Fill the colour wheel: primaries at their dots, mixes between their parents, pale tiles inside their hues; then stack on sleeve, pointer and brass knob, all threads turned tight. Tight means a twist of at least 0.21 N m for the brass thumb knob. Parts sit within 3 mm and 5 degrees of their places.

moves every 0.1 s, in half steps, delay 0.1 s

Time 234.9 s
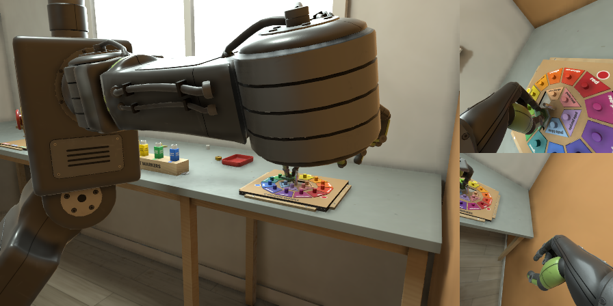C514 R552540396500600500587500550013t515527624i515567625m507544574r490540566l478539560e512505310 L549584519494599511413500450002t515467624i516445626m507455563r490458556l478459551e455535517

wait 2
L497498502
L495498503
L495498503
hold
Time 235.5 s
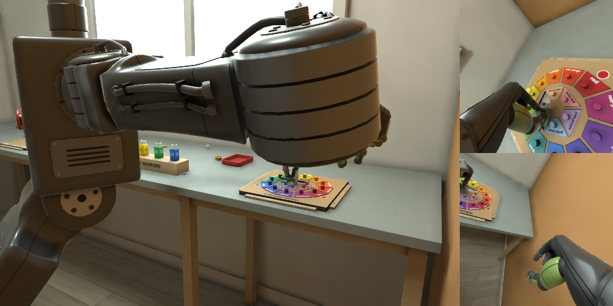C514 R552540396500600500587500550013t515527624i515567625m507544574r490540566l478539560e512505310 L549584519494599511413500450002t515467624i516445626m507455563r490458556l478459551e455535517

L497498502
hold
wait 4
L498500501503496501500
L498502501506492499500
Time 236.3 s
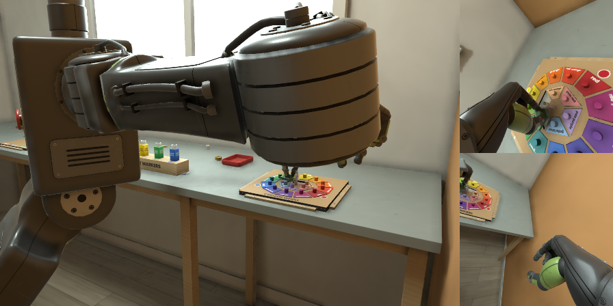C514 R552540396500600500587500550013t515527624i515567625m507544574r490540566l478539560e512505310 L549584519494599511413500450002t515467624i516445626m507455563r490458556l478459551e455536518

L500504500506492499500
L500506500
L498506501
L497506499
